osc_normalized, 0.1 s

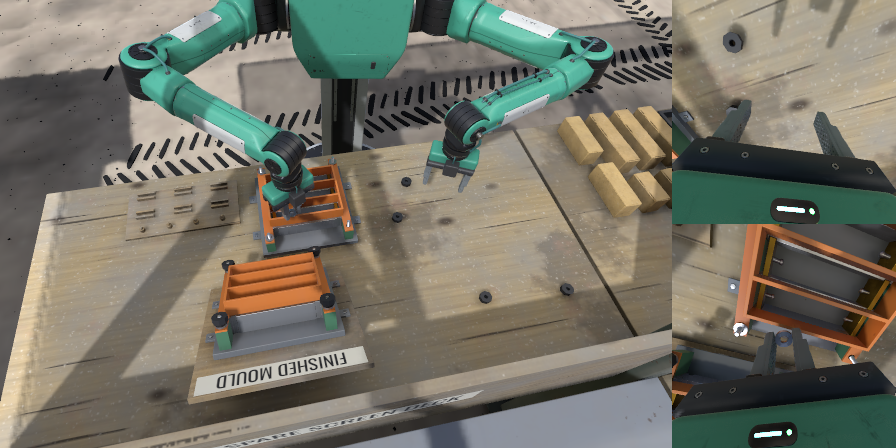R 619 -149 116, 0 -1 -100, -61 79 0, 21. L 528 238 115, 0 0 -100, 29 96 0, 81. Base. Camera 1188 -58 953, -54 2 -84, 1 100 1

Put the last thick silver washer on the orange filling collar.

[0.004, 0.143, 0.003, 0.004, 0.005, 0.083, 1.00, 0.000, 0.000, 0.000, 0.000, 0.000, 0.000, -0.47, 0.000, 0.000, 0.000]
